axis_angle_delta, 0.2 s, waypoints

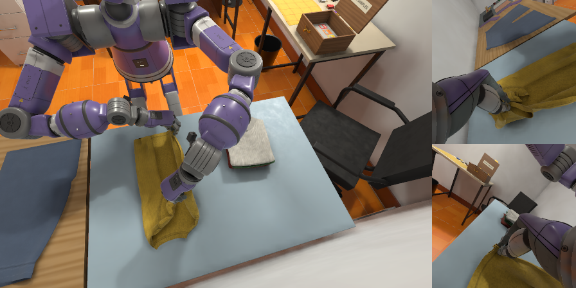R 316 76 69, 2 27 -96, 5 96 27, 0, tips 15 37 125, 21 51 126, 4 51 126, -12 47 122. L 588 63 125, -3 15 -99, -19 97 16, 0, tips 15 -39 125, 21 -52 126, 4 -50 125, -13 -46 122. Base. Camera 786 101 758, -45 15 -88, 26 97 4

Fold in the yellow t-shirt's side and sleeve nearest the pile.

right position: 0.0 -0.2 0.0; rotation: 0.97 -0.24 0.00 0.7; gripper: 0.0; thumb: 0.1 1.5 -0.5; index: -0.1 -1.0 -0.4; middle: 0.0 -0.5 -0.3; ring: 0.0 0.0 0.0
left position: 0.0 -0.3 -0.1; rotation: 0.61 0.37 -0.71 0.7; thumb: 0.1 -1.4 -0.5; index: -0.1 0.8 -0.3; middle: 0.0 0.3 -0.2; ring: 0.0 0.0 0.0
